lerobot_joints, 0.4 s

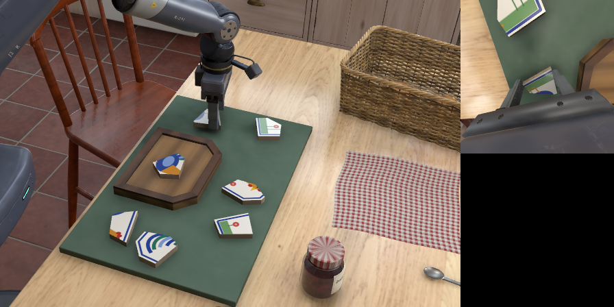R joints -47 63 57 0 59 46, 460 433 39, 0 1 -100, 2 -100 -1, 62. Torso joints 479. Base. Camera 681 -682 849, -13 77 -63, 98 19 3
{"j1.pos": -47.1, "j2.pos": 62.7, "j3.pos": 57.4, "j4.pos": 0.3, "j5.pos": 59.2, "j6.pos": 45.7, "grip.pos": 57, "t1.pos": 478.8, "forward.pos": 0.0, "left.pos": 0.0, "turn_left.pos": 0.0}

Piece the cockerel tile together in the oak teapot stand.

{"j1.pos": -46.8, "j2.pos": 57.2, "j3.pos": 61.3, "j4.pos": 0.5, "j5.pos": 60.8, "j6.pos": 32.8, "grip.pos": 51, "t1.pos": 478.9, "forward.pos": 0.0, "left.pos": -0.1, "turn_left.pos": 0.0}
